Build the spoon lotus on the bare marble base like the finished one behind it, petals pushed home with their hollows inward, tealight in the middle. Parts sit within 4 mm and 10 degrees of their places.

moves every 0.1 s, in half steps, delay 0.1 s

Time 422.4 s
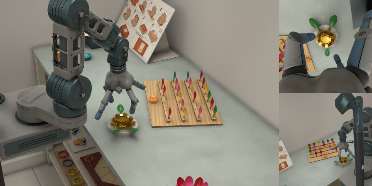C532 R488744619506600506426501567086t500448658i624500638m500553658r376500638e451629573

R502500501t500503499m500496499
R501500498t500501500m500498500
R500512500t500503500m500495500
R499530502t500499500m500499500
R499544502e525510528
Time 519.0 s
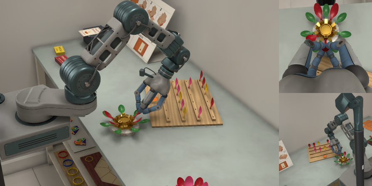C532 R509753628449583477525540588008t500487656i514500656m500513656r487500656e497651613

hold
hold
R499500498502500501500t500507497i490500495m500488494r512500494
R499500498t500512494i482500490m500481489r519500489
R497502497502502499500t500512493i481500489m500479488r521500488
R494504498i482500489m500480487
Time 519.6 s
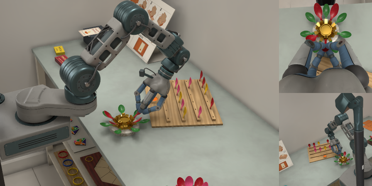C532 R508754627449583478525539588005t500489655i512500655m500512656r487500656e497651613

R492508498r520500488
R492510498
R490512497
R491512495
R493510496
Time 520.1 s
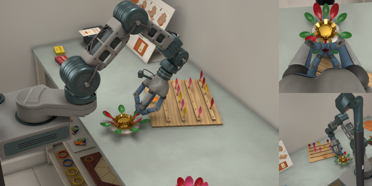C532 R507755627449583478526539589004t500489655i512500655m500512655r488500656e497651613

R494508498
hold
hold
R500500500
hold
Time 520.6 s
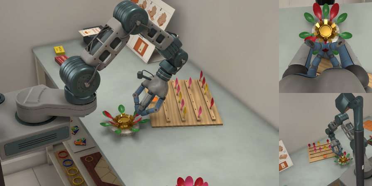C532 R507755627449583478526539588004t500489655i512500655m500512655r488500656e497651613

hold
hold
R500500500
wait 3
Rt500509495i484500490m500481489
R500502500t500505498i492500496m500491495r510500495
R498504499t500499500i501500500m500501500r499500500
R496506499t500497500i503500500m500502500r498500500
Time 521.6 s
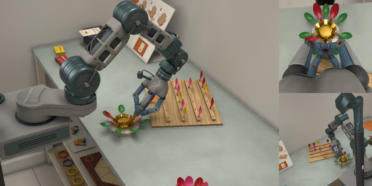C532 R507755627450584478526539589005t500489655i512500655m500513656r487500656e497651613

Rm500502500r498500500
hold
hold
hold
Rm500499499
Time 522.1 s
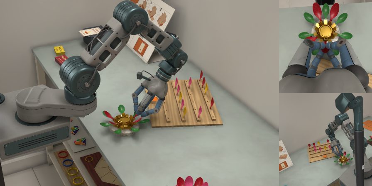C532 R506756627449583478526539589010t500486655i514500655m500516656r484500656e497651613

R500498500r501500499
R502498501
R504496501
R506492502r501500499
R511482505
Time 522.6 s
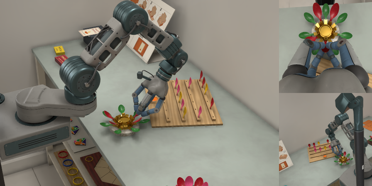C532 R507755627449584478526539589011t500486655i515500655m500516656r484500656e497651612

R517470507t500499500i501500500m500500499r500500499
R528456510501500498500t500493501i507500501m500505500r494500500
R540440514501500496500t500492502i507500502m500507502r493500502
R563444521502504486500i506500502m500507502r493500502
R591458529503510476500i504500502
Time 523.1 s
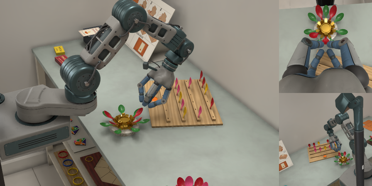C532 R516743630453586480529536589023t500479657i521500656m500521656r479500657e496648612

R611474533504512466500t500498501
R617486535506514460500
R617492535509516455500
R619494535510518453500
R619498533512518453500
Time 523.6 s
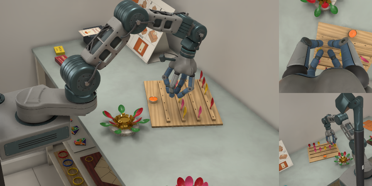C532 R547739640483598490550517585027t500477658i523500657m500523657r477500657e498651614

R619502533513518456500
R618508533512516460500
R613516534511514464500
R590528527510510474500
R558540515507506483500
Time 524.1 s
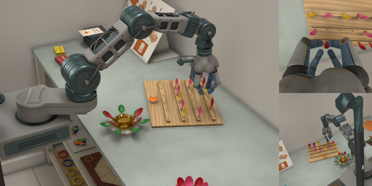C532 R576742648513599500562491578027t500477658i523500657m500523657r477500657e504659618

R527536506
R510520503
hold
R500500500501500498500
hold
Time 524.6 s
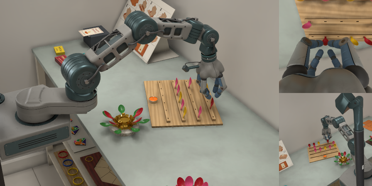C532 R580747649517599502563488577027t500477658i523500657m500523657r477500657e506662619

hold
R504516499
R509530498
R508536500
R506532502t500505500i495500500m500496501r504500501
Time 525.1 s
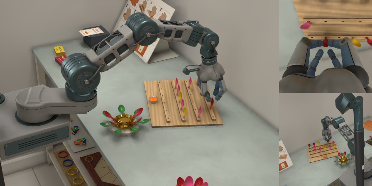C532 R581752649517599502563488577027t500477658i523500657m500523657r477500657e507665620

R502524501
R502516499t500505500i495500500m500496500r504500500
R501510498m500497500r503500500
Rt500504499i495500498m500494498r506500498
R500502500t500502500i497500500m500497500r504500500
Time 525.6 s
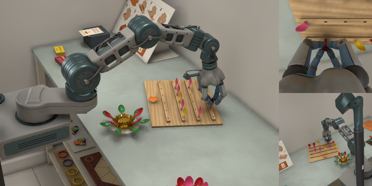C532 R581756649517598502563488577016t500483657i517500657m500517657r482500657e508667620

Rt500503499i495500498m500496498r504500498
Rt500504498i494500497m500494497r505500497
Ri496500498m500496498r504500498
R498498499i496500499m500496499
R494496500i497500499m500496498
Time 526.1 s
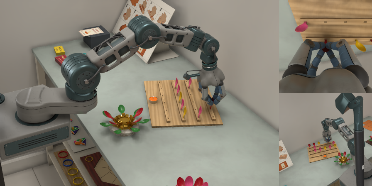C532 R581756649517598502563488577010t500486656i514500656m500515656r486500656e508667620

R494492500
R496486499
R498474499
R498464499
R498452499
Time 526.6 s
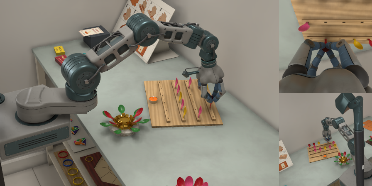C532 R580750649517598502563487577010t500486656i513500656m500514656r486500656e507664619

R496446501e490484493
R479438500495496503500
R452436498491488503500
R417454498483476508500m499496498r504500498
R388476496475464513500i496500498m499495498r505500498
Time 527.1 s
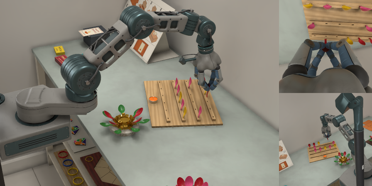C532 R571736649515599497556494583009t500486656i513500656m500514656r486500656e499654618

R376494497469456520500t500503499i495500497m499494497
R373500498468450524500m499493497r506500497
R371506497467444528500m499494497
R371508497466442532500m499494497
R371512497466444536500m499494497
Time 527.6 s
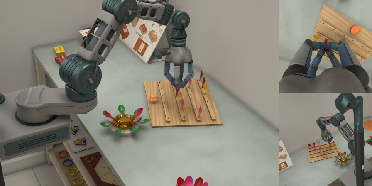C532 R538736647502597474512525596008t500486656i512500655m500514656r486500656e485645625

R371516497468446538500m499494497
R372520495472448540500
R375524494475452541500
R382536490478460537500
R396548484484468533500e484510518
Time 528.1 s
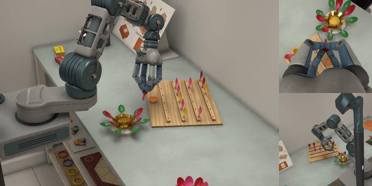C532 R506741644489586450461542582008t500487656i512500655m500514656r486500656e476644634

R432556482489478522500i496501498m499494497
R468552480496488513500m499494497
R489534488m499494497
Rm499494497
Ri498501499m499495498r504501498
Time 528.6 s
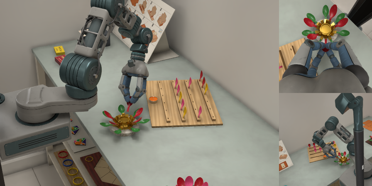C532 R496751641485582445448541575008t500487656i512500655m500514656r486500656e476647637

R500500500t500501500i499501500m499496499r503501499
Rm499496499
R501502498502500499500m499496498
R501502496507498498500i498501499m499496498r504501498
R499504496507498496500i498501499m499496498r504501498
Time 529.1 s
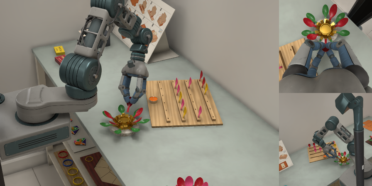C532 R497751640486583447448539575009t500486657i513500656m500514656r486500656e476646635

R498504493i498501499m498496498r504501498
R497504495i498501499m498496498r504501498
R499504496i498501499m498496498r504501498
R499506496i498501499m498495498r504501498
R499508496i498501499m498495498r504501498
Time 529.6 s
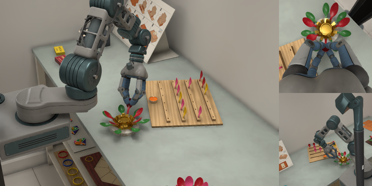C532 R496753639487584448448539576009t500486657i513500656m500514656r486500656e475646634

R499506496i498501499m498495498r504501498
R499504496i498501499m498496497r504501498
R499504496t500502499i498501499m498495497r505501498
R499504496t500503499i497501499m498494497
Rt500503498i495500497r505500497
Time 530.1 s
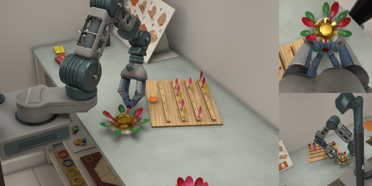C532 R496754639487585448448539576008t500487656i513500656m500514656r486500656e476646634

hold
hold
Rt500507497i490500495m500488494r511500494
R499502496498498499500t500512494i482500490m500481489r519500489
R497504495t500510495i484500491m500483491r517500491
R497506495t500507496i488500493m500486493r513500493
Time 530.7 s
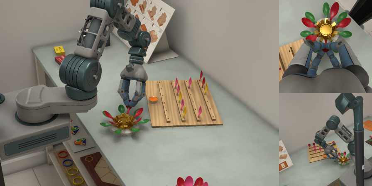C532 R496754638488584447447539575005t500489655i511500655m500513656r488500655e475646634

R498508493t500508495i486500492m500484491r515500492
R497512489t500510494i484500490m500482489r517500490
R497514489t500511494i482500489m500480488r519500489
R497514489
Rt500511494
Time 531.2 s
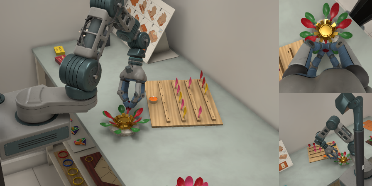C532 R495755637488584447447540575005t500489655i511500655m500513656r488500655e476646634

hold
R500508494
hold
hold
R500500500
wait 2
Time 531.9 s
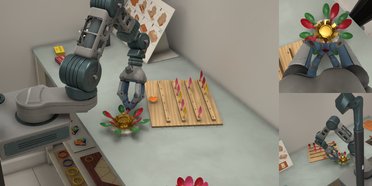C532 R495755637488584447447540575005t500489655i510500655m500513656r488500655e476646634

hold
R500500500500500500500
hold
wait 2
Rt500508496i488500493m500486492r513500492
R501504498t500502499i496500498m500496498r504500498
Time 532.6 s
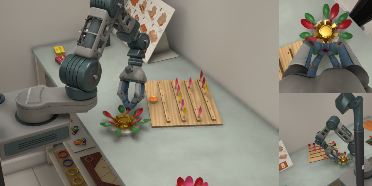C532 R495755637488584447447540575005t500489655i510500655m500513656r488500655e476646634

R499508496t500498500i502500500m500501500r499500500
Rt500496500i504500500m500503500r497500500
Rt500497500i503500500
Rt500499500
hold
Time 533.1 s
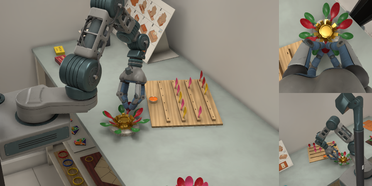C532 R495756636488584447447540575012t500485655i513500655m500517656r484500656e476646634

R500500500
Rr501500499
R500498500m500499499
Rr502500499
R501494504
R503486509m500498499
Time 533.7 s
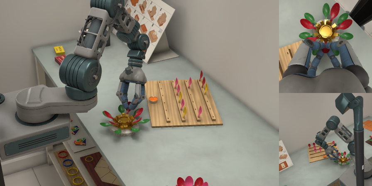C532 R495756636488584447447540575012t500485655i514500655m500517655r484500655e476646634

R504476516
R508464523t500494500i506500501m500504500r496500500
R521448533503504497500t500493501i508500502m500506501r494500501
R541440544505510489500t500493502m500506502r493500502
R571452556509520478500t500496502i505500502m500504502r495500502
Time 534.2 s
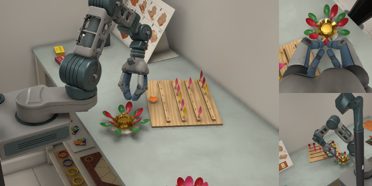C532 R500745644489586449451540578022t500479656i520500656m500521656r480500656e474644634

R595470568514530467500
R608484572520540460500m500502501r498500501
R612490571523546457500t500499500i501500500
R614494571528550456500i501500500
R614496571531554457500
